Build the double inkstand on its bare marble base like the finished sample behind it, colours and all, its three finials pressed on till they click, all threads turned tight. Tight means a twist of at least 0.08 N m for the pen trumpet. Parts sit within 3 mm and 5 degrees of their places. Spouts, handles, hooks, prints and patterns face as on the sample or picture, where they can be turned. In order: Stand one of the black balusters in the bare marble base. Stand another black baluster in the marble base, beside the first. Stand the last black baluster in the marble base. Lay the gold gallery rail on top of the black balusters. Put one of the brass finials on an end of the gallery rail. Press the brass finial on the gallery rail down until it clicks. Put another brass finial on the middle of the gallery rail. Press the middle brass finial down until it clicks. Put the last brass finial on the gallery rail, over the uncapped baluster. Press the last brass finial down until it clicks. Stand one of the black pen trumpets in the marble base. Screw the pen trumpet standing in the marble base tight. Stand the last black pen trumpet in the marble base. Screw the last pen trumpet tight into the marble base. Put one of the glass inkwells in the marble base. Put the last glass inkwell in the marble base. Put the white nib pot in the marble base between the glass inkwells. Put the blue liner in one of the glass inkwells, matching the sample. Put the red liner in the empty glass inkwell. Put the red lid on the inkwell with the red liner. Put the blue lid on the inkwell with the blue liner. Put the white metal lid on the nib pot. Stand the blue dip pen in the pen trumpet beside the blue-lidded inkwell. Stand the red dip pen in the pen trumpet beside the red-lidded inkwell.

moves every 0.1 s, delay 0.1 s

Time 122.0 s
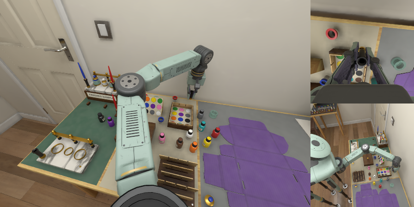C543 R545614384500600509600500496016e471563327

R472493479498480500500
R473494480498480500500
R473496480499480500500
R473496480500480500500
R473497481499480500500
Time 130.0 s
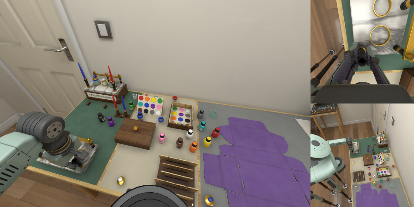C543 R421626294492600503535500594016e414568203

R501501500500520500500
R501501500500520500500
R501501500500520500500
R501501500500521500500
R501501500500520500500
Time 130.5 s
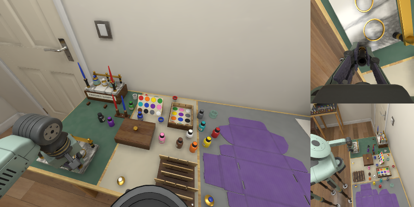C543 R421626295494600505565500576016e415571202

R501501500500520500500
R501501500500520500500
R501501500500521500500
R501501500500521500500
R501501500500520500500
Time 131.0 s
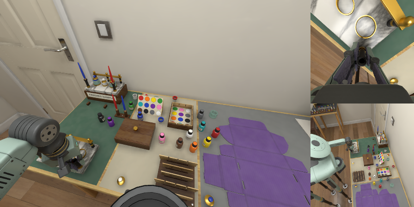C543 R421626295496600507590500544016e415573201

R501501500500520500500
R501501500500520500500
R501501500500520500500
R501501500500520500500
R501501500500518500500
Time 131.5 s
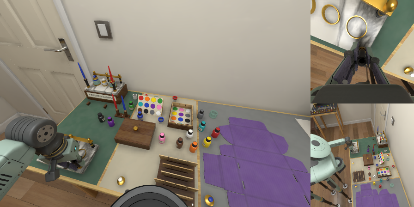C543 R422626295499600508599500513016e415576200

R501501500500512500500
hold
hold
R500501500500500500513
hold
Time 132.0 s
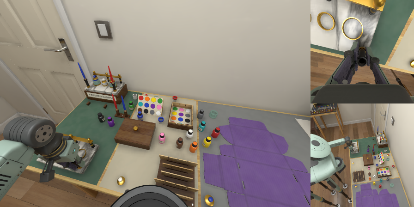C543 R422626295500600508600500503017e415577200

hold
hold
hold
R500500499498500500500
R500500499495500500500
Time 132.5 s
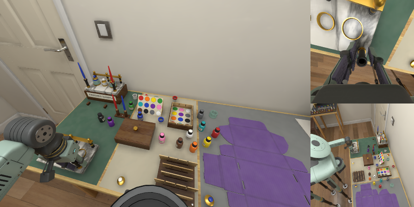C543 R422626294500600507600500503029e415576201

R500500499494500500500
R500500500495500500500
R500500499497500500500
hold
hold
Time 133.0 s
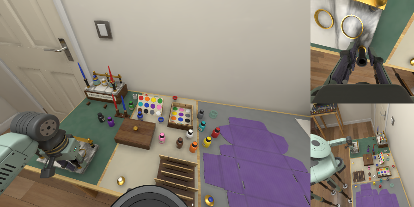C543 R422626294500600500600500503029e413574204

hold
R500500501500477500500
R500500501500454500500
R500500500500445500500
R499500499500445500500
R500500500500443500500
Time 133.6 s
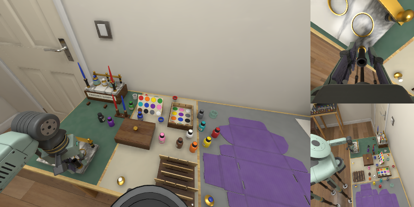C543 R422626294499600500580501560029e414569204

R500500500500443500500
R500500500501444500500
R500500500501444500500
R500500500500444500500
R500500500500443500500
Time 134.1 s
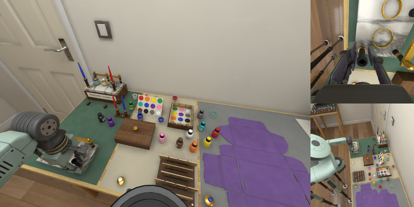C543 R422627294499600500489500599029e415563204

R500500500501443500500
R500500500501443500500
R500500500500443499500
R500500500500443499500
R500499500500443500500
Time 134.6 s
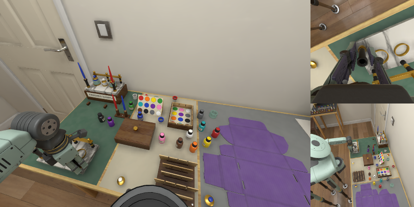C543 R422627294500600500405500532029e417555205

R500499499500444500500
R500500500500444500500e500500499
R500500500500444500500e499504499
R500500500500444500500e500500500
R500500500500442500500e499503499
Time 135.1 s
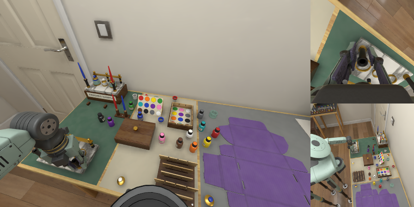C543 R422626294500600500417500444029e418552205

R500500500500443500500
R500501500500444500500e501497501
R500500500500445500500e499504500
R500500500500443500500e500501500
R500500500500443500500e500501500
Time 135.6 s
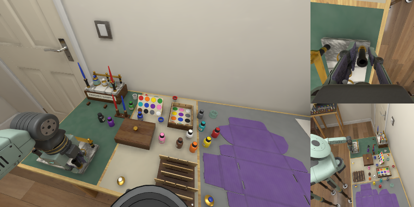C543 R422627294500600500515500401029e418552205

R500500500500443500500e499503500
R500500500500443500500
R500500500500447500500e504487502
R500500500500467500500
R500500500500487500500
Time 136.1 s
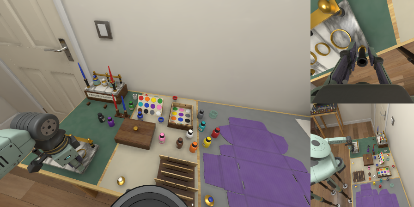C543 R421626294500600500587500450029e419549205

hold
R500500500500500500482
hold
hold
hold
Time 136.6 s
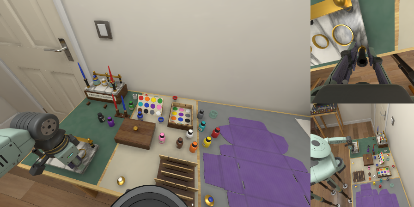C543 R421627294500600500588500453019e419549205

hold
hold
R500500500500504500500
R500500500500523500500
R500501500499544500500
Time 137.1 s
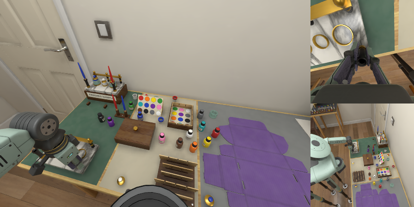C543 R422626294500600500581500441016e419550205

R500501500499554500500e493520499
R500501500500557500500
R500501500500558500500
R500501500500557500500
R500501501500557500500
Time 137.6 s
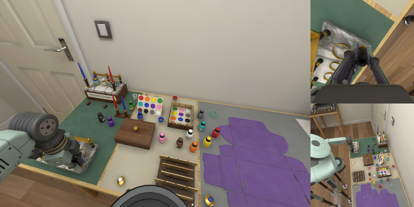C543 R421626294500600500493500400016e416559204

R500501501500556500500
R500501500500556500500
R500500500500557501500
R500500500500558501500
R500500500500556500500
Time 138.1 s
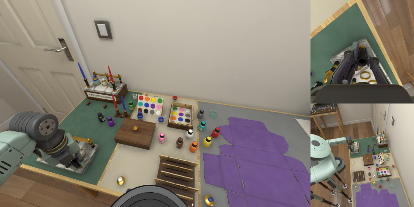C543 R421626294500600500416500446016e414566204

R500500500500556500500e497515501
R501500500500557501500
R501500500500557500500
R501500500500557500500
R500500500500557500500
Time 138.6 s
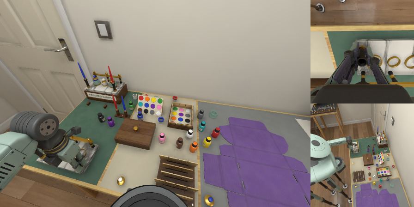C543 R421626294500600500415500553016e413573205

R500500500500556500500
R500500500500556500500
R500500500500557500500
R500500500500557500500
R500500500500557500500e500501499
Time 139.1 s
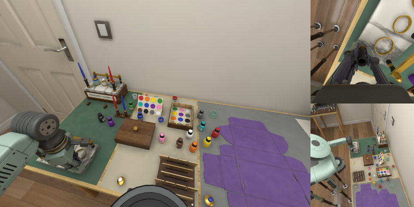C543 R421627294500600500502500600016e412578205

R500500500500556500500e501492499
R500500500500558500500
R500500500500558500500
R500500500500556500500
R500500500500556500500
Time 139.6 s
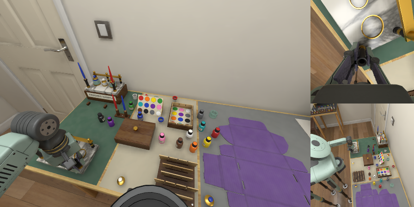C543 R422627294500600500587500550016e412578205

R500500500500553500500
R500500500500535500500
hold
R500500500500502500500
hold
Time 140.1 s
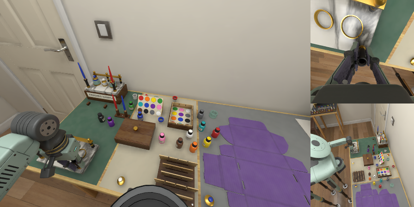C543 R422627294500600500600500501016e412580205

hold
R500500500500500500510
R500500500500500500508
hold
hold
R500500500500496500500
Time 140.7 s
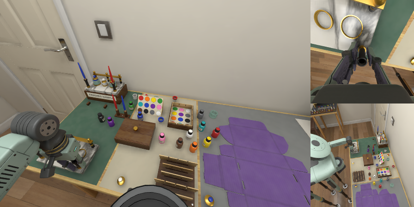C543 R422627294500600500600500501024e412580205

R500500500500477500500
R500500500500456500500
R500500500500445500500
R500500500500445500500
R499500500500444500500
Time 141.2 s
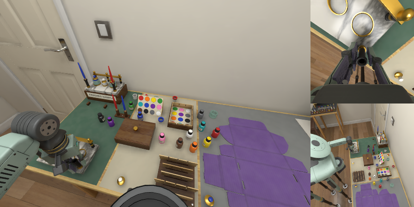C543 R422627294499600500574501568024e413577205

R500500500500444500500
R500500500501442500500
R500500500501442500500
R500500500501442500500
R500500500500443500500
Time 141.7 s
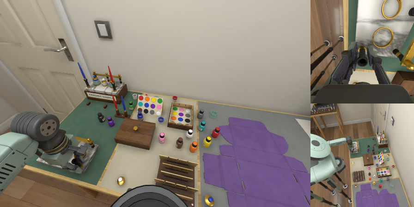C543 R421627294500600500491500600024e413571204

R500500500500443499500
R500500500500444500500
R500500500500444500500
R500500500500444500500
R500500500500443500500
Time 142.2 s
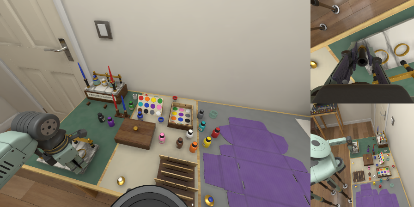C543 R421627294500600500410500543024e414564204

R500499500501444500500
R500499500501444500500
R500500500500443500500e503488500
R500500500500444500500
R500500500500444500500
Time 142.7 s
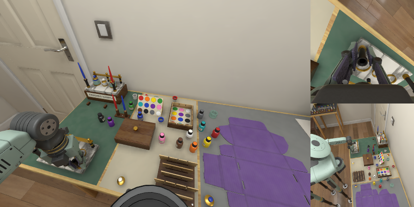C543 R422626294500600500417500445024e416557204

R500500500500444500500
R500500500500443500500
R500500500500444500500e500500499
R500500500500444500500e498506498
R500500500501443500500
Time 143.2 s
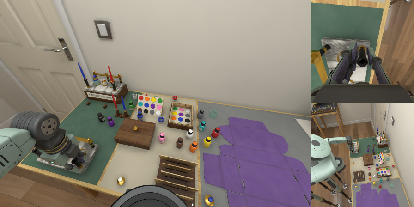C543 R422626294500600500514500401024e417553205

R500500500500443500500e500500500
R500500500500444500500e499502500
R500500501500447500500
R500500500500465500500
hold
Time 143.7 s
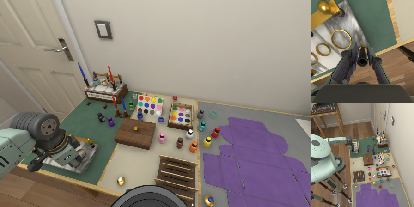C543 R421627294500600500586500450024e418550205

hold
R500500500500500500487
hold
hold
hold
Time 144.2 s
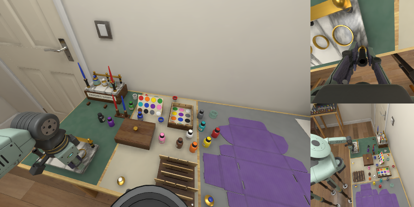C543 R422627294500600500587500451017e418550205

hold
hold
R500500500500504500500
R500500500500523500500
R500500500500543500500
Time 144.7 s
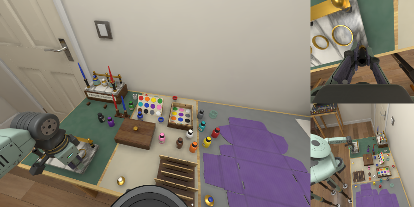C543 R422627294500600500581500441016e418551205

R500500500500555500500e494521498
R500500500500556500500
R500500500500557500500
R500500501500556500500
R500500501500557500500
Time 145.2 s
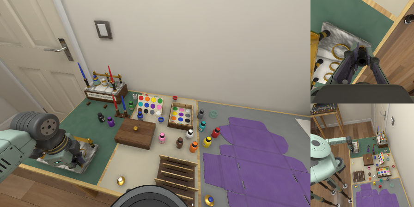C543 R422627294500600500493500400016e416560204

R500500501500558500500
R500500501500557500500
R500500501500556500500
R500500501500556500500
R500500501500557500500e497516500
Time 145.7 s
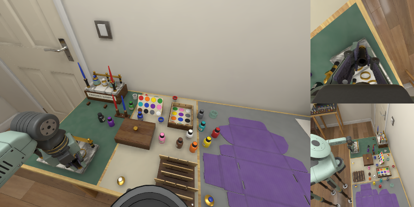C543 R421627294500600500416500446016e414567204

R500500501500557500500
R501500501500557500500
R501500500500557500500
R501500500500557500500
R501499500500557500500
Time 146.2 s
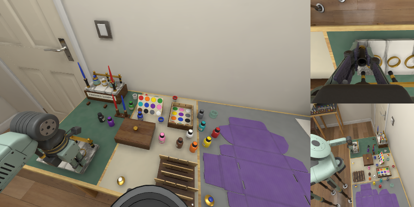C543 R421626294500600500411500545016e413573204

R501499500500556500500
R501499500500557500500
R501499500500557500500
R501499500500557500500
R500499500500557500500e501493500
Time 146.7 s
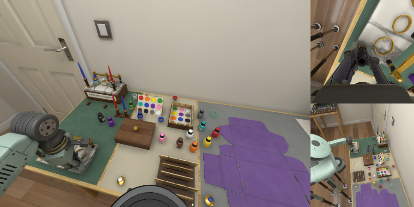C543 R422626294500600500502500600016e413578205

R500499500500557500500
R500499500500556500500e500498499
R500499500500556501500
R500499500500558501500
R500499500500557500500
